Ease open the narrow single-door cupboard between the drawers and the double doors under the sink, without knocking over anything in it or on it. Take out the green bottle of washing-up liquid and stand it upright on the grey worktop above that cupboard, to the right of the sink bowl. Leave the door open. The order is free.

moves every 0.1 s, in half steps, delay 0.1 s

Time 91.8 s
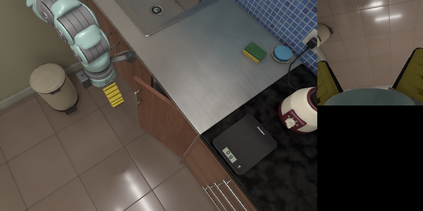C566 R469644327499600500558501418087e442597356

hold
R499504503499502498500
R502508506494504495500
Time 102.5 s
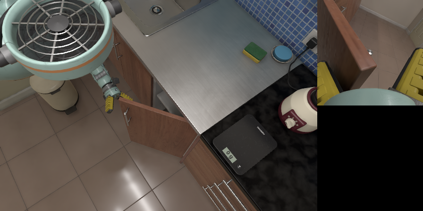C566 R466740347554522418437447444087e416717420

R485500411511504512500
R488498409511504512500
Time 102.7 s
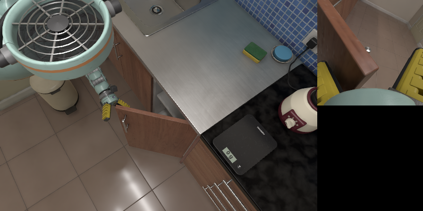C566 R464740337552528419439446442087e415716411

R492500411512504511500
R497500410513506513500
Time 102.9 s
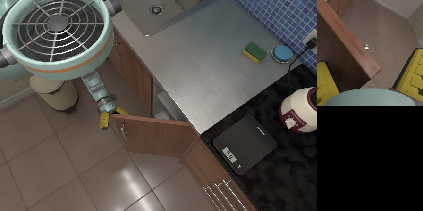C566 R463740327550533420440446441087e415715401

R504500410513504513500
R509500411512504511500
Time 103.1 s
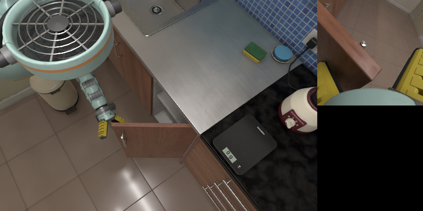C566 R463740317546540421442446439087e417713391

R512502412512504511500e539482412
R519502414513504513500
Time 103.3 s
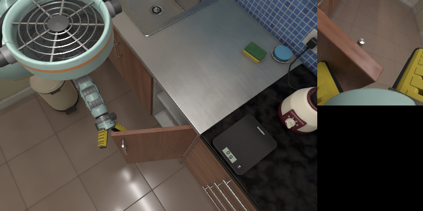C566 R463740307544544422443446437087e421711381

R523500421512502511500
R522502429511502509500
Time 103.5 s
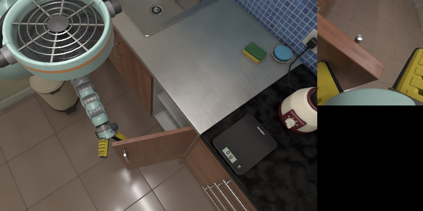C566 R465740298541550424445447435087e426708372

R518502442510504508500
R520502455509502506500
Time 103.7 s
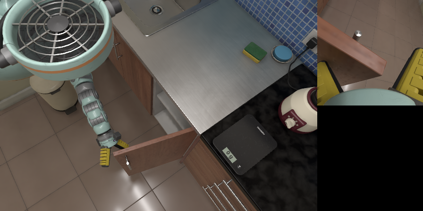C566 R467740291539554426446448434087e432705366

R517504469506500505500
R514504481503500505500
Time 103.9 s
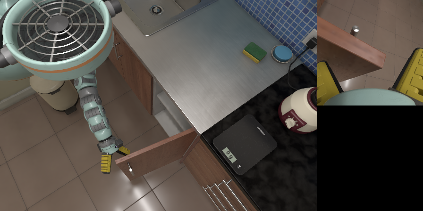C566 R469740286538557427447449433087e437704362

R506504491
hold
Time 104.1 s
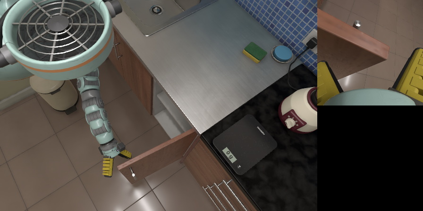C566 R470740285537558428447449432087e438703361

hold
hold
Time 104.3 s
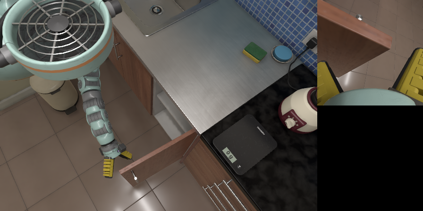C566 R470741284537558428447449432087e438703361

hold
R493500512502500499500
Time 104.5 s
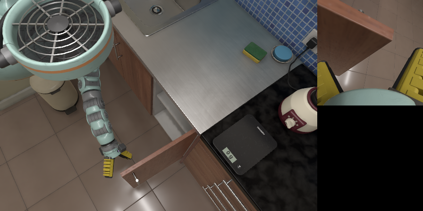C566 R470741284537558428447449432087e438703361

R486502526503498498469
R478504549508494497500
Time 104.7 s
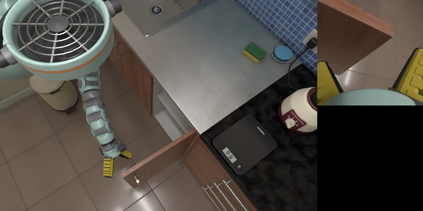C566 R469741286537559428447450432087e435704363

R473506567512490492500
R476512585518484490500
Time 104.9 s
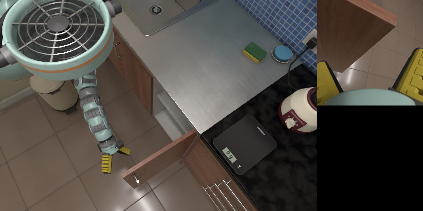C566 R467741292540561431448452429087e428705367

R482514597521478488500
R499512600521472488500
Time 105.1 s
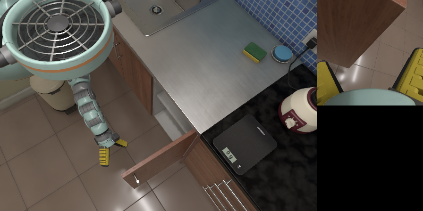C566 R464742302546564438451459423082e421705373

R510514600521470488500
R524516595519468489500
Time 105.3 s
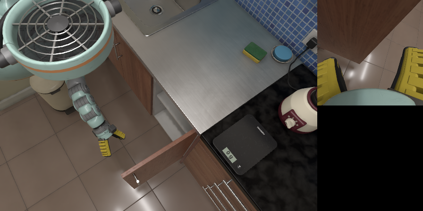C566 R464744313554566448458467415068e416706378

R538514590518466490500
R550514587519466492500
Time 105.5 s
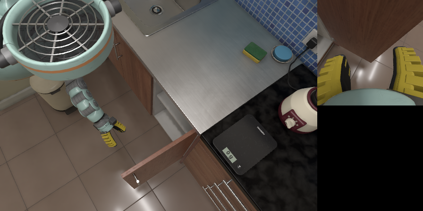C566 R467746324562567459468475409058e415708382

R559512583517466493500
R569512579514464493500
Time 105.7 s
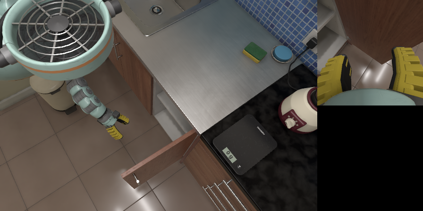C566 R473747333568568472478482404057e417709384

R574512573513464494500
R579512569513466494500
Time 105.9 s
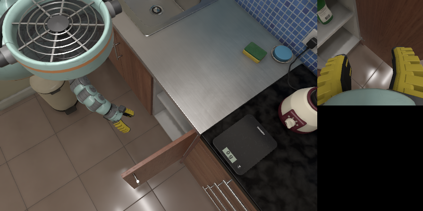C566 R480749342572567484491487401057e420711384

R584510566513466494500
R586510562511466495500
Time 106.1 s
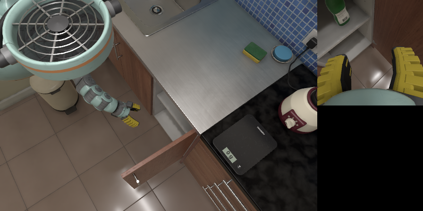C566 R489750349575566497503492400057e426713383

R586510558511468495500
R578508551509472496500
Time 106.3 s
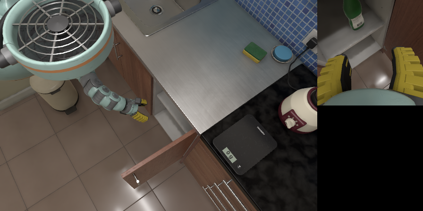C566 R498751356576564509516496401057e433714381

R569506540507476495500
R549506529505482497500
